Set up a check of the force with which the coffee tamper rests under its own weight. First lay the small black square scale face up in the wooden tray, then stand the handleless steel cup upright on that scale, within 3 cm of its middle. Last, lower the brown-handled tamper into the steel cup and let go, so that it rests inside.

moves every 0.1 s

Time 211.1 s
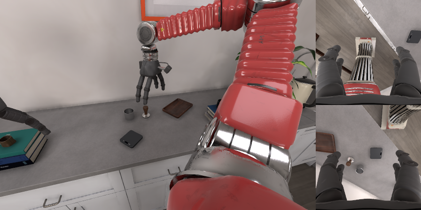C534 R494573379500600500448500414126t518426647i518574647m482574647r482426647e568499346 L412567300500600500552500585126t518574647i518426647m482426647r482574647e396519220

R501499499 L501499499
R504503499t500504500i500496500m500496500r500504500
R510510498t500505500i500495500m500495500r500505500
R519520495501500502500
R528529493502500504500t500504500i500496500m500496500r500504500 L501498500
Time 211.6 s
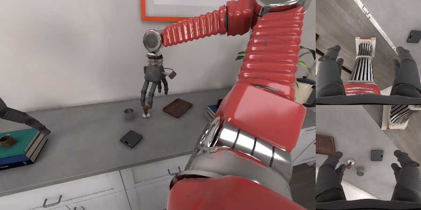C534 R499580377498600501448500414122t518431647i518569647m482569647r482431647e572501345 L412567300500600500552500585126t518574647i518426647m482426647r482574647e396519220

R533535492504500506500t500504501i500493502m500493502r500507502
R534540492505501507500t500517503i500473504m500473504r500527504
R528544492505501508500t500500499i500500499m500500499r500500499
R518549494505501508500t500506501i500490501m500490501r500510501
R499547497505500508500t500492498i500514497m500514497r500486497
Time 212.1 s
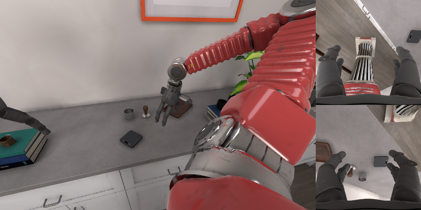C534 R512604374484598510447500415102t518439648i518557649m482557649r482443649e585504337 L412567300500600500552500585126t518574647i518426647m482426647r482574647e395519220

R479543500506500508500t500495499i500509498m500509498r500491498
R463532503506501509500
R454522505505501509500
R450516507506501509500
R450513507506501508500
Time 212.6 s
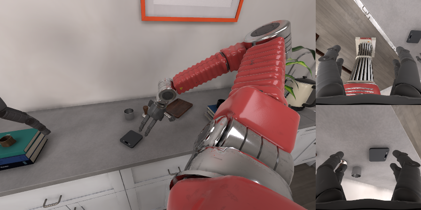C534 R489618377469593520447500415117t518433647i518566647m482566647r482434647e579520351 L412567300500600500552500585126t518574647i518426647m482426647r482574647e396519220

R448513507506501509500
R448513508506501509500
R452518507506500509500
R458524506505500508500
R471527504504500505500
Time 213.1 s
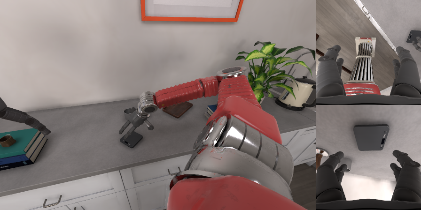C534 R466627380457586527446500416117t518433647i518566647m482566647r482434647e570552361 L412567300500600500552500585126t518574647i518426647m482426647r482574647e396519220

R483528502503500503500
R492524501
R498518500
R500510500
hold
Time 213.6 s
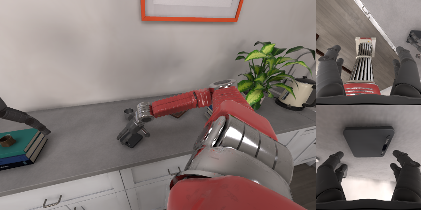C534 R460639381454584529446500416117t518433647i518566647m482566647r482434647e566565362 L412567300500600500552500585126t518574647i518426647m482426647r482574647e396519220

R500500499
hold
hold
R501498500
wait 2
R501497500
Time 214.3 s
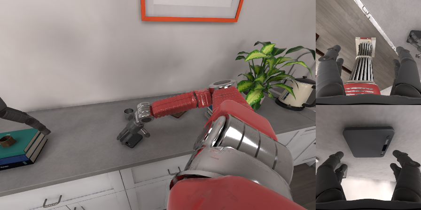C534 R460639381454584529446500416117t518433647i518566647m482566647r482434647e566565362 L412567300500600500552500585126t518574647i518426647m482426647r482574647e396519220

hold
R501497499
R501498499
hold
R500500500
R499506500
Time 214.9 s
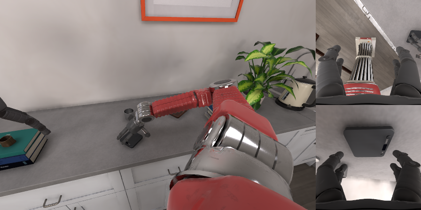C534 R461639381454584529446500416117t518433647i518566647m482566647r482434647e566564362 L412567300500600500552500585126t518574647i518426647m482426647r482574647e396519220

R497511499
R498513499
R499510500
R500505500
R501501499
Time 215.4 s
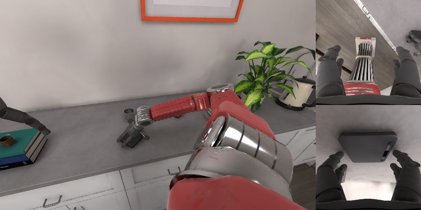C534 R459644381454584529446500416117t518433647i518566647m482566647r482434647e564569361 L412567300500600500552500585126t518574647i518426647m482426647r482574647e396519220

hold
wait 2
R501499500t500505500i500497500m500497500r500503500
R501500499t500508500i500494500m500494500r500506500
R502500499t500511500i500491500m500491500r500509500
R502500499t500509500i500489500m500490500r500510500
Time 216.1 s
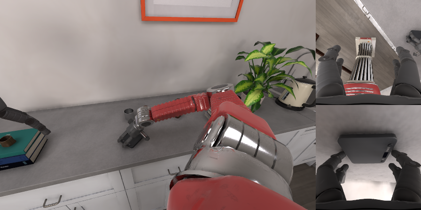C534 R460645381454584529446500416105t518441647i518562647m482561647r482439647e565569361 L412567300500600500552500585126t518574647i518426647m482426647r482574647e396519220

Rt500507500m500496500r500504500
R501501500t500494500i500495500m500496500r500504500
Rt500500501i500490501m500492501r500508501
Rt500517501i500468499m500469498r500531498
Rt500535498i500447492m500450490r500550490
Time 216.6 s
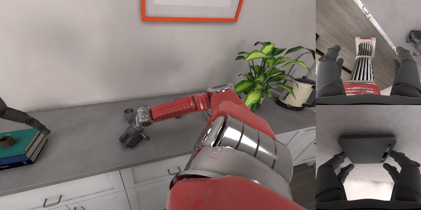C534 R460645381454584529446500416095t518444647i518554647m482539647r482461647e565569361 L412567300500600500552500585126t518574647i518426647m482426647r482574647e396519220

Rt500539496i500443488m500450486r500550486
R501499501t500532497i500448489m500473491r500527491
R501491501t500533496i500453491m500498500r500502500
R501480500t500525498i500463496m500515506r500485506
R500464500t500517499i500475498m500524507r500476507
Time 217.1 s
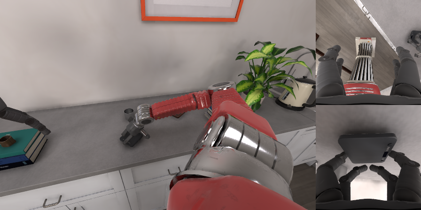C534 R460642381454584529446500416093t518445647i518554647m482510640r482490640e565567361 L412567300500600500552500585126t518574647i518426647m482426647r482574647e396519220

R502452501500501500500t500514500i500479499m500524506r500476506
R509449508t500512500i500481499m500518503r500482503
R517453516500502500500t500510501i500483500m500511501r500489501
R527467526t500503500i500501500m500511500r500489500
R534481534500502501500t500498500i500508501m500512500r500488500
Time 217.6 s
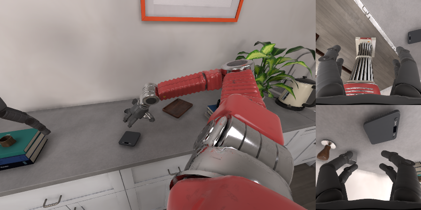C534 R469619390455584531444500417067t518456647i518539646m482538646r482462646e572546361 L412567300500600500552500585126t518574647i518426647m482426647r482574647e396519220

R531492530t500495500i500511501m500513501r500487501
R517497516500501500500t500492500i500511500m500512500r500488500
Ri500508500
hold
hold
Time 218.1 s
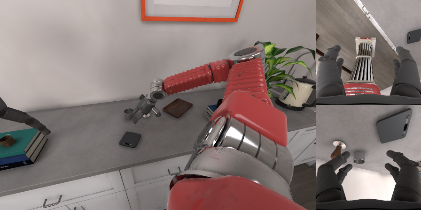C534 R475618396455584531443500418087t518449647i518551647m482551646r482449646e575536358 L412567300500600500552500585126t518574647i518426647m482426647r482574647e396519220

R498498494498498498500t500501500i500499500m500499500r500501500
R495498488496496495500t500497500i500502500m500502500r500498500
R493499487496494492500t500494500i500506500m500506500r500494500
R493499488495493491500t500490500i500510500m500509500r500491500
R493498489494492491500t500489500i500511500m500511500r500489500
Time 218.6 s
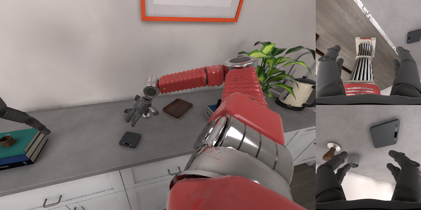C534 R472618390463591521451500413101t518441647i518558647m482558647r482442647e572543360 L412567300500600500552500585126t518574647i518426647m482426647r482574647e396519220

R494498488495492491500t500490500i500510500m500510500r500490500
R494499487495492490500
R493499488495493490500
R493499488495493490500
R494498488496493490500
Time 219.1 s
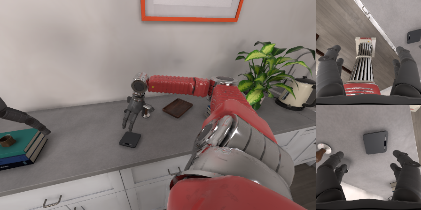C534 R469618383478597508464499407118t518433647i518566647m482566647r482434647e564562363 L412567300500600500552500585126t518574647i518426647m482426647r482574647e396519220

R494499487497492489500
R493499487497493490500
R493499488498494492500
R494499489499496494500
R497499492
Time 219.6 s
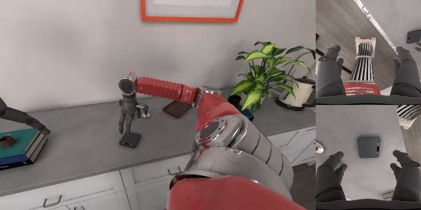C534 R465618377492600502474500403118t518433647i518566647m482566647r482434647e551572365 L412567300500600500552500585126t518574647i518426647m482426647r482574647e396519220

hold
R501498499500500500500
R501498500
R501499500
R501503500e500504500 L501504499e499508501
R501511499e500512500 L501511499e498519502
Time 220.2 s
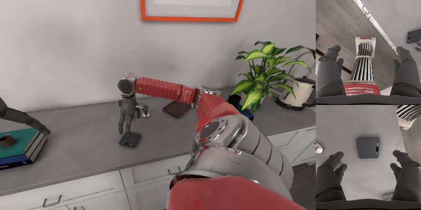C534 R465618377492600502474500403118t518433647i518566647m482566647r482434647e550573365 L412567300500600500552500585126t518574647i518426647m482426647r482574647e395520220

R501519499e500519501 L500519500e497528502
R500524500e500522500 L500524500e496531502
R500525500e500521500 L501525500e496530502
R501520500500500500500e500519501 L501520499e497524501
R501520499e500520501 L501521499e498525501
